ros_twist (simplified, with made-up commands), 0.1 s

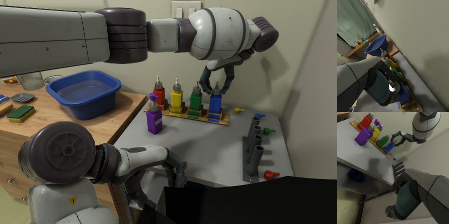R 377 -19 911, 0 -39 -92, 95 -29 12, 50, tips 22 23 154, 30 93 155, 6 93 154. L 873 -10 939, 0 -1 -100, 16 -99 1, 34, tips 21 -30 153, 30 -85 154, 5 -85 154. Base. Camera 163 -145 1306, 74 37 -57, 44 -90 -2

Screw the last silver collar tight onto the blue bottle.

right_twist: {linear: {x: 0.000, y: 0.000, z: 0.000}, angular: {x: 0.00, y: 0.00, z: 0.00}}
right_gripper: {position: 0.050}
right_thumb: {thumb_x: 0.000, thumb_y: 0.000, thumb_z: 0.000}
right_index: {index_x: 0.000, index_y: 0.000, index_z: 0.000}
right_middle: {middle_x: 0.000, middle_y: 0.000, middle_z: 0.000}
left_twist: {linear: {x: 0.010, y: -0.001, z: -0.001}, angular: {x: 0.00, y: 0.00, z: -0.08}}
left_gripper: {position: 0.028}
left_thumb: {thumb_x: 0.000, thumb_y: -0.020, thumb_z: 0.000}
left_index: {index_x: 0.000, index_y: 0.030, index_z: 0.000}
left_middle: {middle_x: 0.000, middle_y: 0.030, middle_z: 0.000}
cmd_vel: {linear: {x: 0.000, y: 0.000}, angular: {z: 0.00}}
